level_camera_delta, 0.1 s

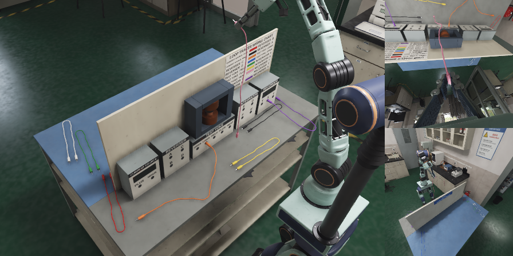R 184 584 1160, -49 81 31, -54 0 -84, 11. Base. Camera 2096, 0 70 71, 100 0 0

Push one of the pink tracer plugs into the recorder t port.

R505500514503503504489 B500500500
